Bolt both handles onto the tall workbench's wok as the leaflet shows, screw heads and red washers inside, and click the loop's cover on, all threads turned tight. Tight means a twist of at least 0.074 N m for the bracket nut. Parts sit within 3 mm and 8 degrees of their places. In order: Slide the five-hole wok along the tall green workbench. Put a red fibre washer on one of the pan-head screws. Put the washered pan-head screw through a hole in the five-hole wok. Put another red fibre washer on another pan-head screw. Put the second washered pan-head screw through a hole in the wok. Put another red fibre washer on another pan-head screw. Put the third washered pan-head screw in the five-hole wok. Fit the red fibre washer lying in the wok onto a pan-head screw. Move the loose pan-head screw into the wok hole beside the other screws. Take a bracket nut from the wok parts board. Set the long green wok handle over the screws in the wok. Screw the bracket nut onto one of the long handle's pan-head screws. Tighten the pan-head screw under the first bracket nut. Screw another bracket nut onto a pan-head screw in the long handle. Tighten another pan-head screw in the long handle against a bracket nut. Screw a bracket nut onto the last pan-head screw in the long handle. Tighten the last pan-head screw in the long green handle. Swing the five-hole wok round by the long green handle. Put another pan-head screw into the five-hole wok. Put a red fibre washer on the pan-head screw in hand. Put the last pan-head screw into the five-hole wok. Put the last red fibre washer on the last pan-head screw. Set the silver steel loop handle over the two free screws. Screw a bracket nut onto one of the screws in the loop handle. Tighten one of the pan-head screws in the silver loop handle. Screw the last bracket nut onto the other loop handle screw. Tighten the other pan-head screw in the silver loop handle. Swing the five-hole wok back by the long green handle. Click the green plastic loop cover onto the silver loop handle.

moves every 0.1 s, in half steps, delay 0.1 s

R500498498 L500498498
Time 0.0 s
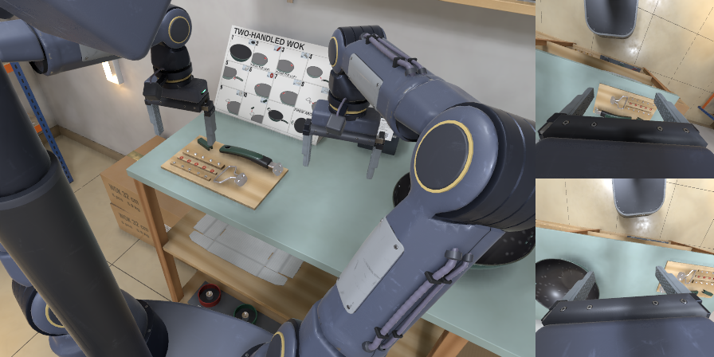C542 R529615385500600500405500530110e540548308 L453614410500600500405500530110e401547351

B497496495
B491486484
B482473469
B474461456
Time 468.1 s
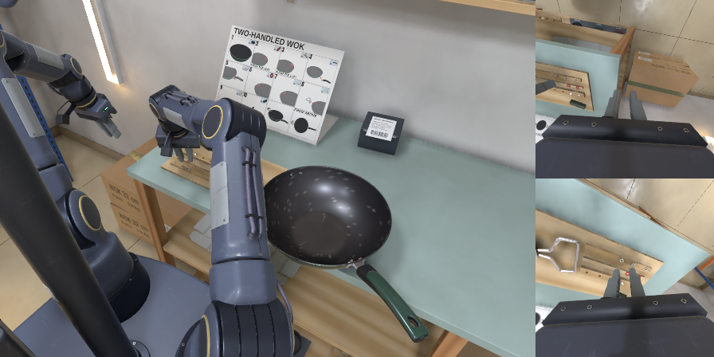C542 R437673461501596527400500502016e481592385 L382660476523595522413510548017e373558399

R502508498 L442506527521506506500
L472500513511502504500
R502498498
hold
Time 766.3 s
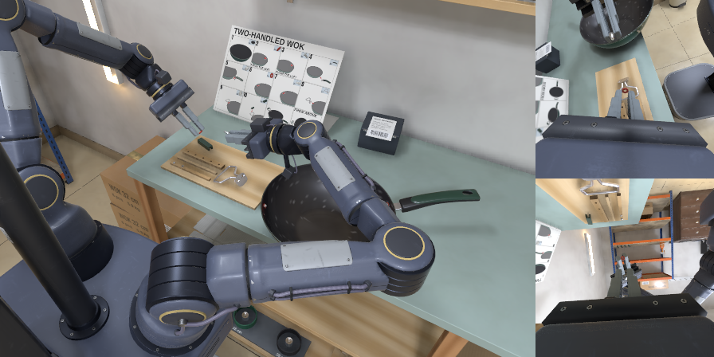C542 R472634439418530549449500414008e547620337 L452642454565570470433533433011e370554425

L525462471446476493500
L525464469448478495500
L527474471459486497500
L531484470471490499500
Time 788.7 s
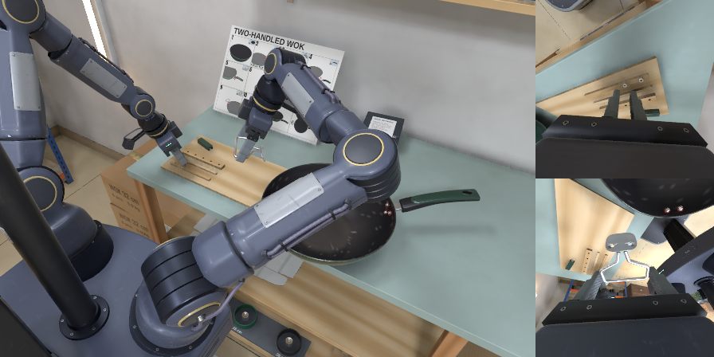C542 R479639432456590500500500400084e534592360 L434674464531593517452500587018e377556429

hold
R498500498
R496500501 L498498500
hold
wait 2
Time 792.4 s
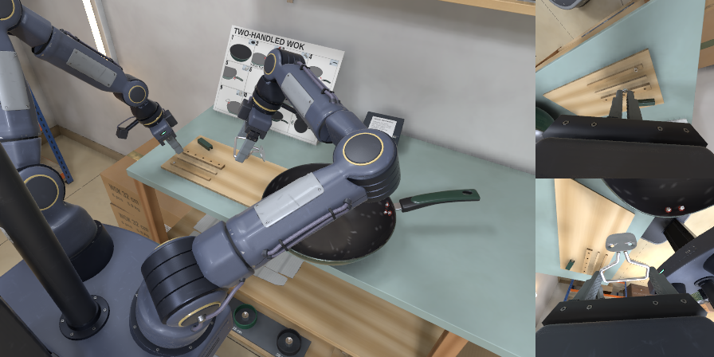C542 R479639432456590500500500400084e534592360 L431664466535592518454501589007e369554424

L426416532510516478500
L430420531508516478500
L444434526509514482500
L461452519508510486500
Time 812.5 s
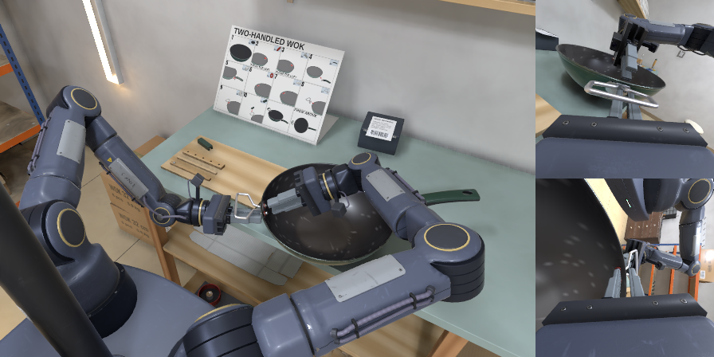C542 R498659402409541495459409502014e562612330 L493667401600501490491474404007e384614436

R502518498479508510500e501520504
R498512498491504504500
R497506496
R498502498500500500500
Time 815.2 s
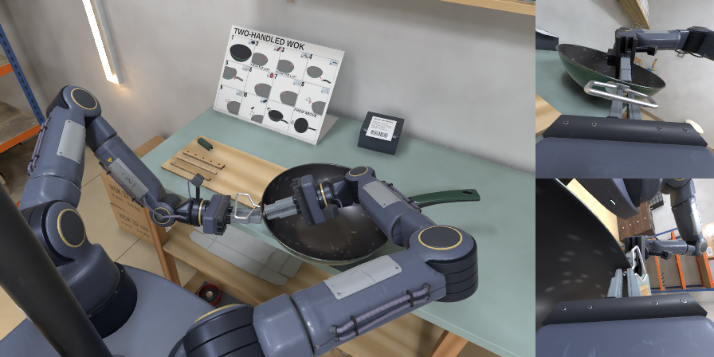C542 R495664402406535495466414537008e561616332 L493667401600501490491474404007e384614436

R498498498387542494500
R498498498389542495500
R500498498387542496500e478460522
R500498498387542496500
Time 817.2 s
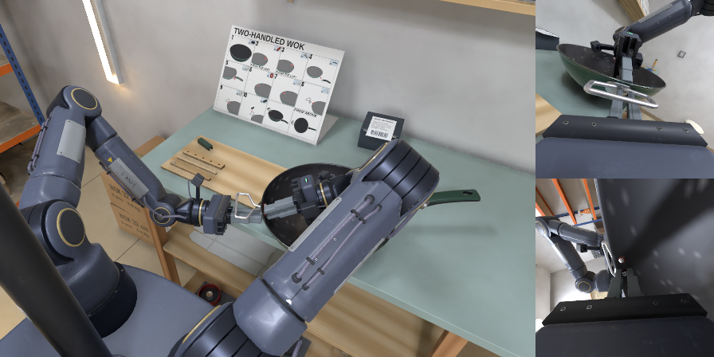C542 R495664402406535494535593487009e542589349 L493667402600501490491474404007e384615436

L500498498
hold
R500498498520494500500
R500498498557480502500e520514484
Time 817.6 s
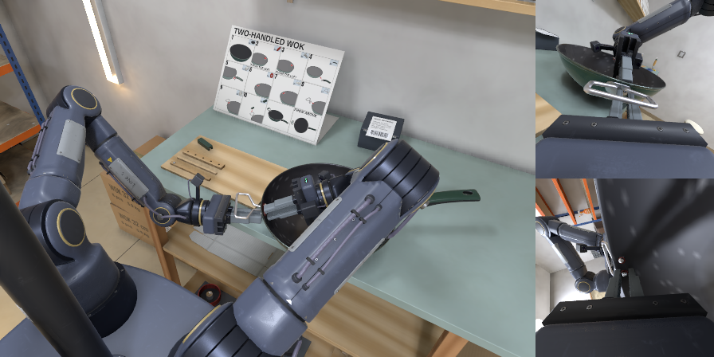C542 R495664402406535494535593488013e542589349 L493667402600501490491474404007e384614436

R500498498586468503500
R502498498598462505500
R500498498600462504500
R500498498600462504500
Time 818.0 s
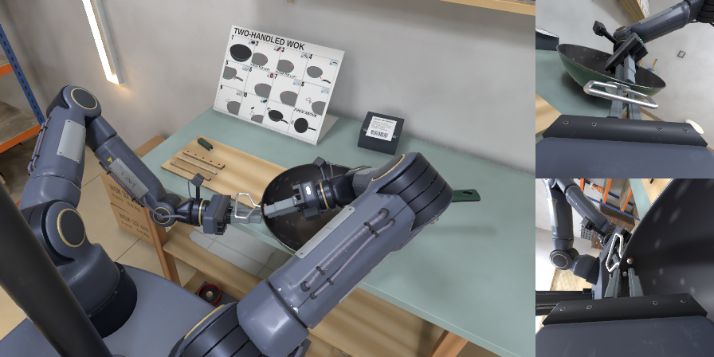C542 R495664402407535494528582549013e547592346 L493667402600501490491474404007e384614436

R500498498600462504500e528530477
R500500498600462504500
R500500498600462504500
R498498498600462504500
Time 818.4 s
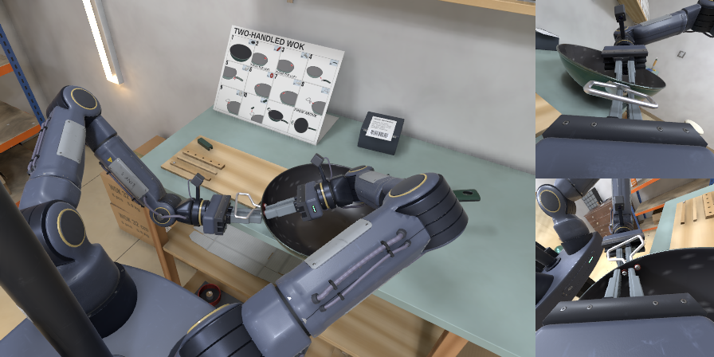C542 R495664402407535494505529596013e552597341 L493667402600501490491474404007e384614436

R500498498601462506500
R500498498599462507500e525546479
R500500498600462504500
R498500498602464504500
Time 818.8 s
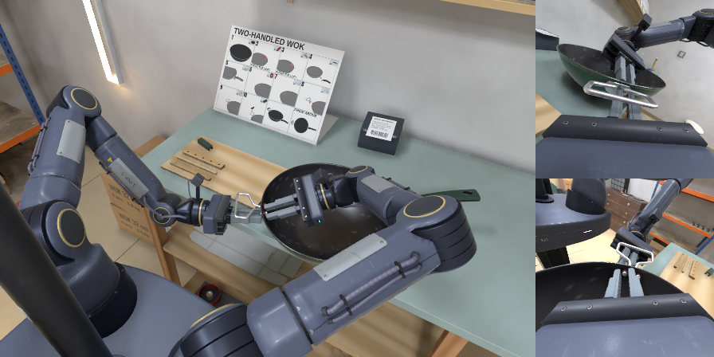C542 R495664402406535494480460589013e557605337 L493667402600501490491474404007e384614436

R497498496602462504500
R500498498600462504500
R500498498600462504500
R500498498598462505500e513558483
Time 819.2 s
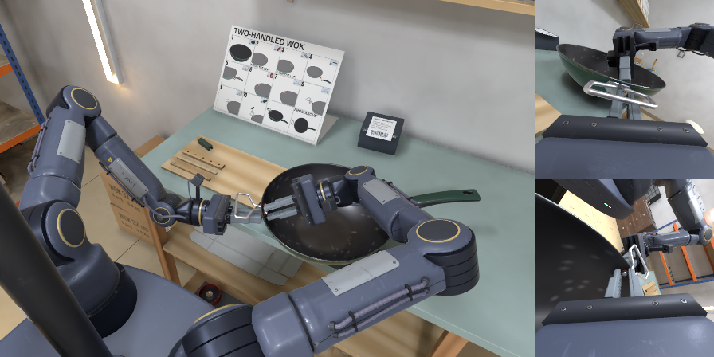C542 R495664402407535495465412533013e561613333 L493667402600501490491474404007e384614436

R498498498580470504493
R498500498541484503500
hold
R500498498502500500500
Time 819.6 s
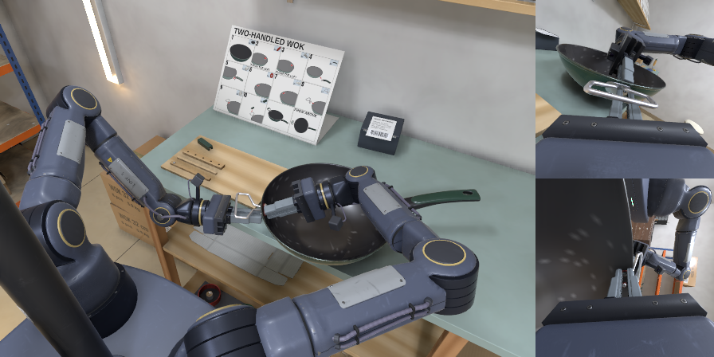C542 R495664402406535495466407486008e563622331 L493667402600501490491474404007e384614436

hold
hold
R500500498475510498500
R500500498433524498500
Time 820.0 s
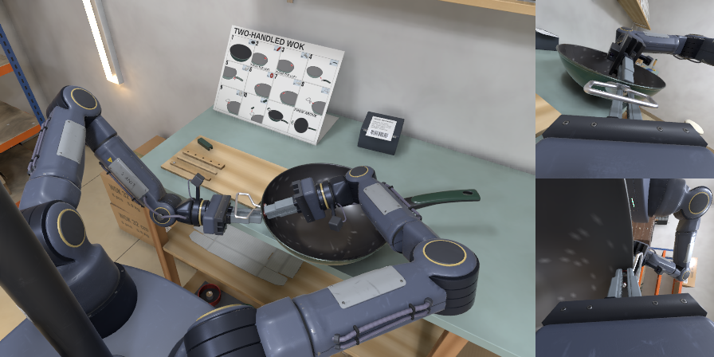C542 R495664402406535495466407486008e563622330 L493667402600501490491474404007e384614436

R500498498400536496500
R500498498389542494500
R500498498387542494500
R500498498387542496500e480454524
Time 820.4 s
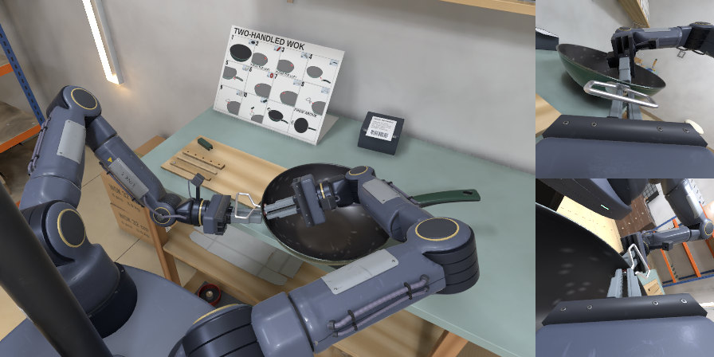C542 R495664402406535495468424556008e560613333 L493667402600501490491474404007e384614436

R500500498387542496500
R500500498389542494500
R500498498389540494500
R500498498387542494500e474464525
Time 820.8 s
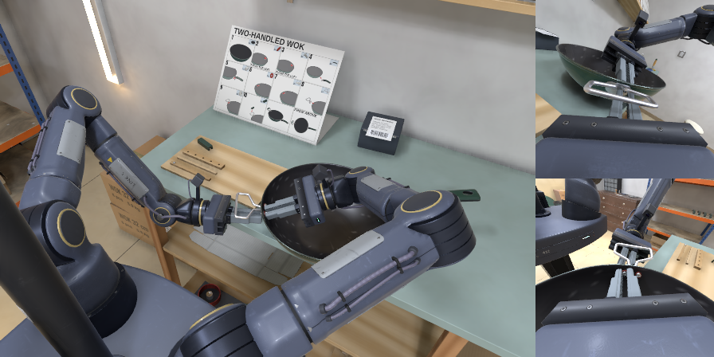C542 R495664402406535495491490599008e556603338 L493667402600501490491474404007e384614436

R500498498385542494500
R500500498387542496500
R500498498385542494500
R500498498389542494500
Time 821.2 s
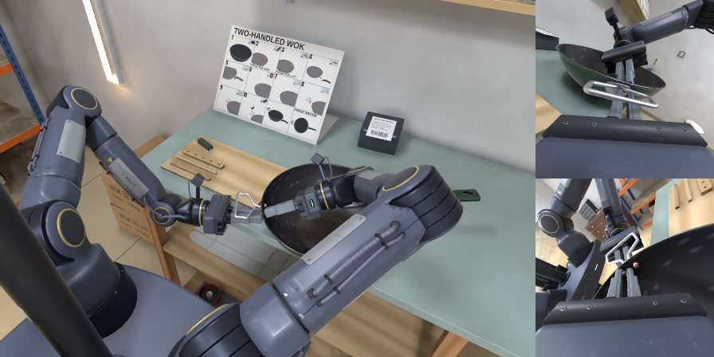C542 R495664402406535495520565573008e550595343 L493667402600501490491474404007e384614436

R500498498389542494500e474478523
R500498498387542496500
R500498498412532498500
R500498498453518498500
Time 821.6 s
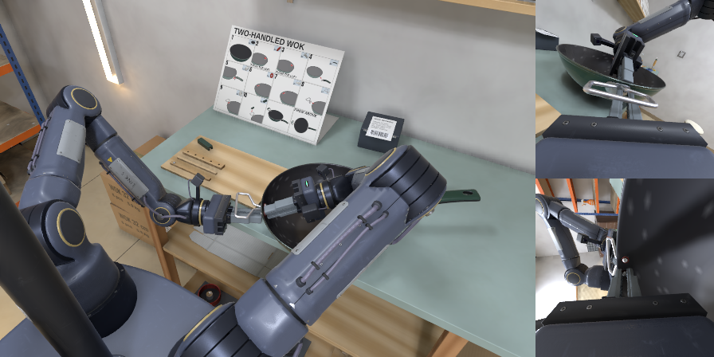C542 R495664402406534495535594499008e544590348 L493667402600501490491474404007e384614436

hold
hold
R500498498500498500505
hold
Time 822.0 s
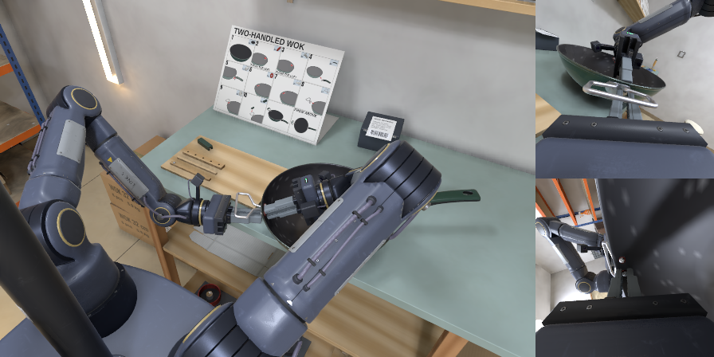C542 R495664402406535495535593487008e543589349 L493667402600501490491474404007e384614436

R500500498500500500500
R500500498
R500500498508498501500
R500498498545484502500
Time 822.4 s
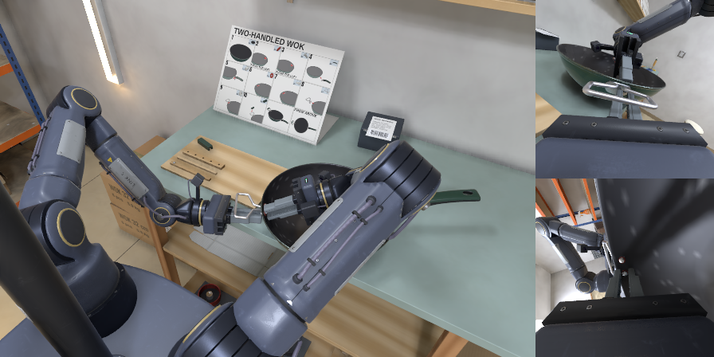C542 R495664402406535495535593487013e543589349 L493667402600501490491474404007e384614436

R500498498586468503500
R500498498606460503500
R500498498613458504500
R500500498613458504500e532534476
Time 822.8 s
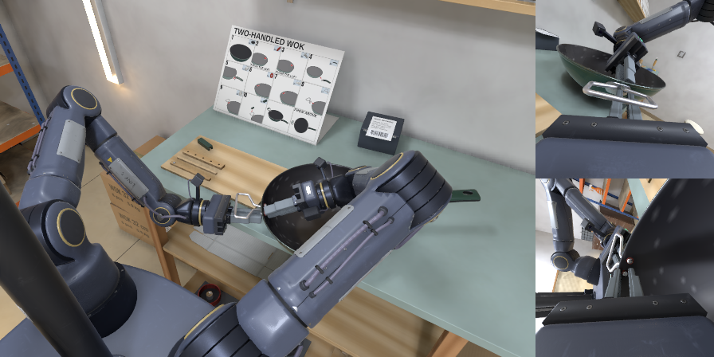C542 R495664402407535495528583548013e546591346 L493667402600501490491474404007e384614436

R500500498613458504500
R500498498611458505500
R497498496613456506500
R498498498615456506500
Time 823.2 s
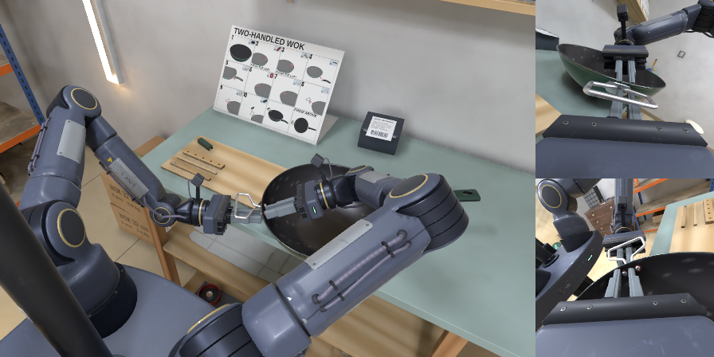C542 R495664402407535495503522598013e552598341 L493667402600501490491474404007e384614436

R500498498613458506500e528548477
R500498498611460505500
R500500498611458505500
R498500498613458504500
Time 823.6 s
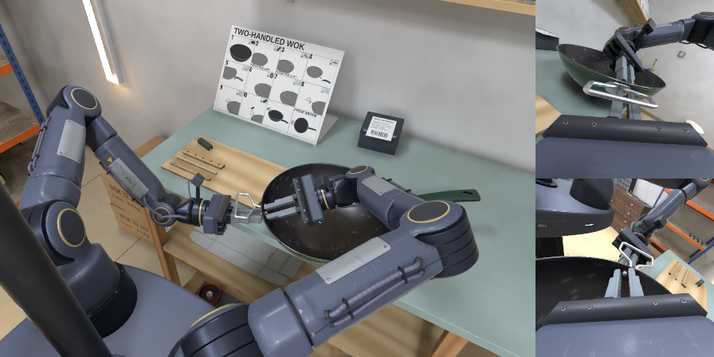C542 R495664402407535495476446581013e558606336 L493667402600501490491474404007e384614436

R500500498615456506500e519562482
R500498498613458506500
R500498498605462506493
R498498498567476502500
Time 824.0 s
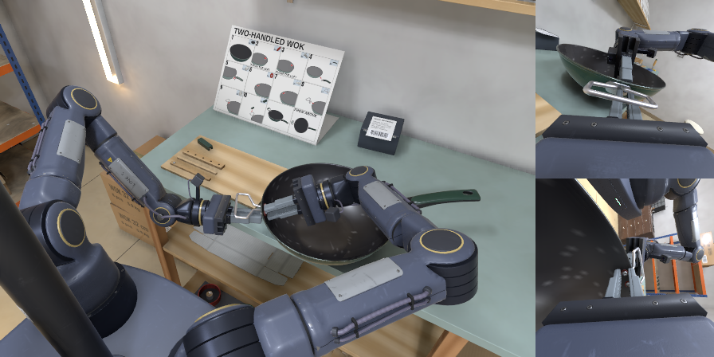C542 R495664402406535495465407507013e562617332 L493667402600501490491474404007e384614436

R498498498527490501500
hold
R498498498492502499500
R498498498455516498500
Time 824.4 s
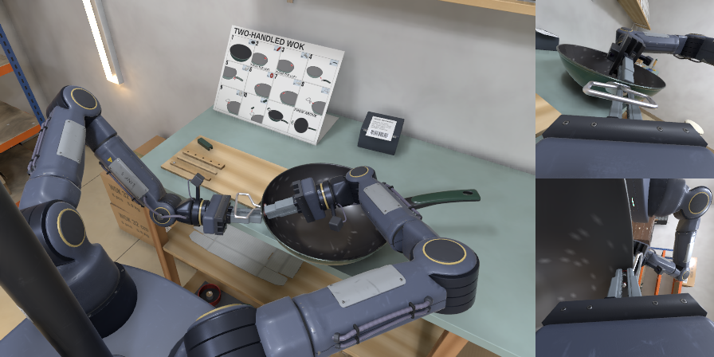C542 R495664402406535495466407486008e563621331 L493667402600501490491474404007e384614436

R498498498414532495500
R498498498391542495500
R498498498387542494500e484452521
R500500498386542496500
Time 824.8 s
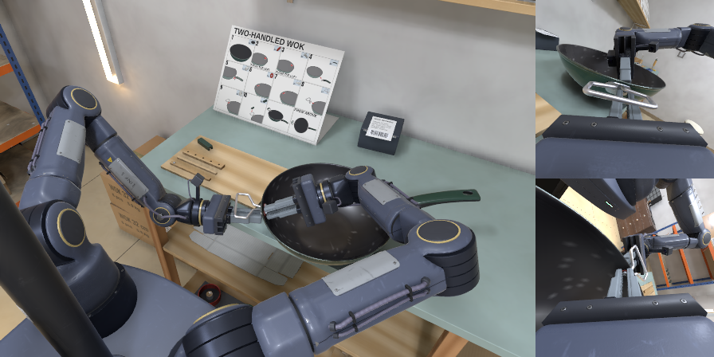C542 R495664402406535495467418547008e561613333 L493667402600501490491474404007e384614436

R500500498386542496500
R500498498387542494500
R500498498389542494500
R500498498389542494500
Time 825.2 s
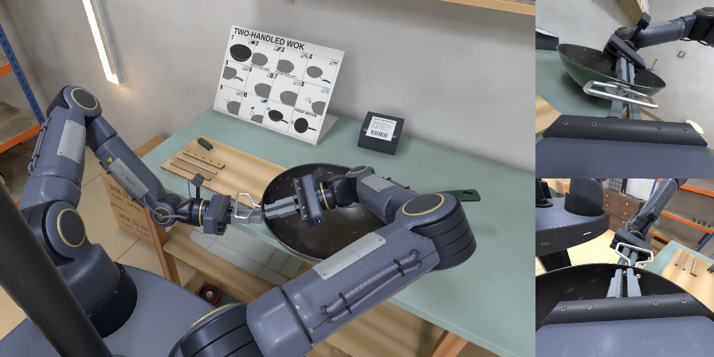C542 R495664402406535495487481597008e556604338 L493667402600501490491474404007e384614436

R500498498387542496500e474468525
R500498498387542496500
R500498498389542494500
R500498498387542494500
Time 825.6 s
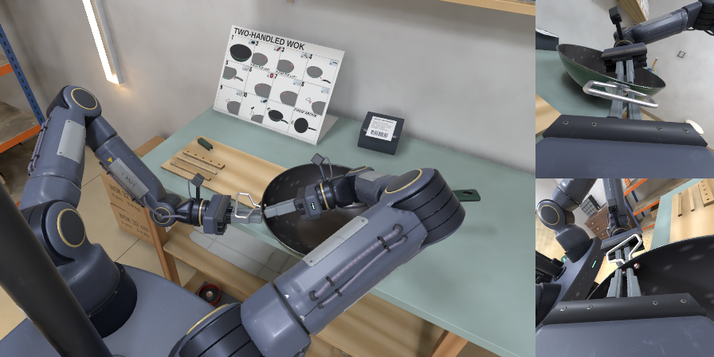C542 R495664402406535495517557581008e551596342 L493667402600501490491474404007e384614436

R500498498387542496500
R500498498389540495500e474482523
R500498498397538494500
R500498498430526496500
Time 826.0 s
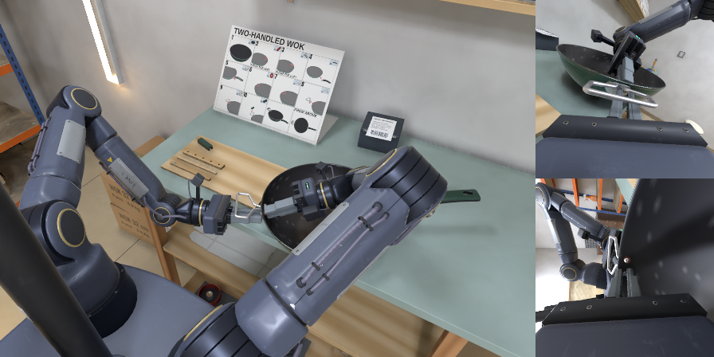C542 R495664402406535495534593510008e545590347 L493667402600501490491474404007e384614436

hold
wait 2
R500498498500500500505
hold
hold
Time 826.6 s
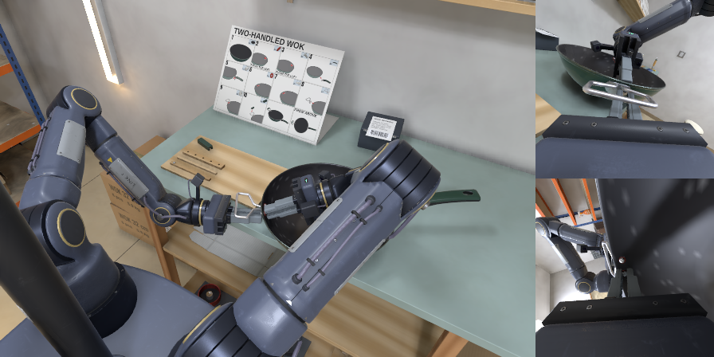C542 R495664402406535495535593486008e542589349 L493667402600501490491474404007e384615436

hold
hold
hold
R500500498522492500500
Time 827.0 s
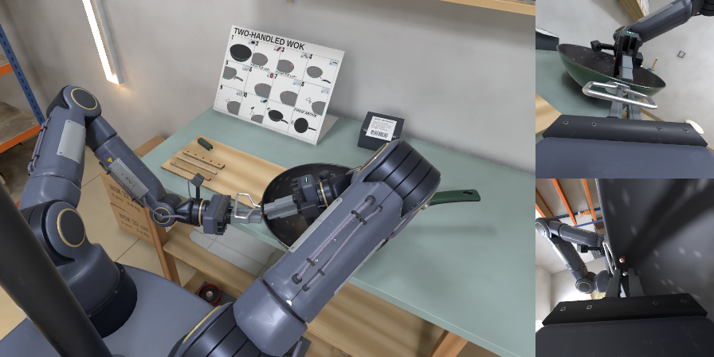C542 R495664402406535495535593486013e542589349 L493667402600501490491474404007e384615436

R500500498560478504500
R499500496588466504500
R500500498598462505500
R500498498598462503500
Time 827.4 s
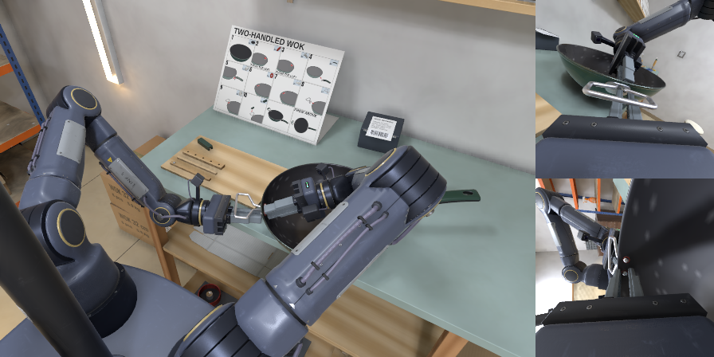C542 R495664402406535495532591524013e545591347 L493667402600501490491474404007e384614436

R500498498600464504500e530528476
R500498498602462504500
R500500498598464505500
R498498498598462505500
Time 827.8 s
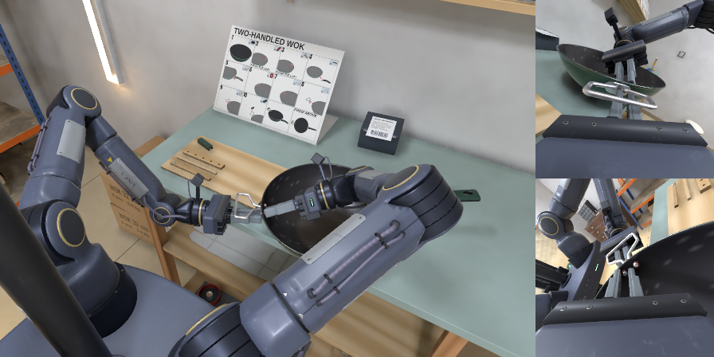C542 R495664402407535495515552584013e551596342 L493667402600501490491474404007e384614436

R498498498600462504500
R500498498602462504500e526542477
R500500498600462504500
R500500498598464505500
